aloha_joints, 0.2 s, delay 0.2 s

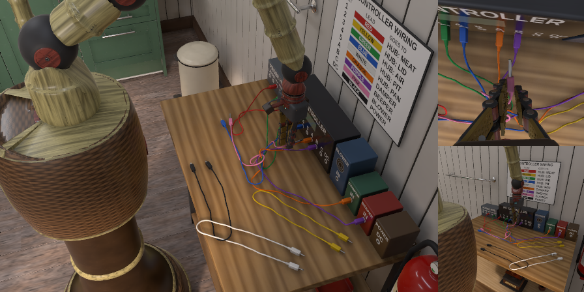R joints 5 57 2 98 1 22 -15, 634 -53 93, 0 1 -100, 15 -99 -1, 12. Torso joints 409. Base. Camera 160 -952 1088, 19 68 -71, 96 -29 -3
[0.093, 0.999, 0.037, 1.707, 0.019, 0.393, -0.259, 0.09, 0.409, 0.000, 0.000, 0.000]

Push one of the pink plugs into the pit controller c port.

[0.140, 1.107, 0.024, 1.566, -0.008, 0.443, -0.140, 0.00, 0.409, 0.000, 0.000, 0.000]
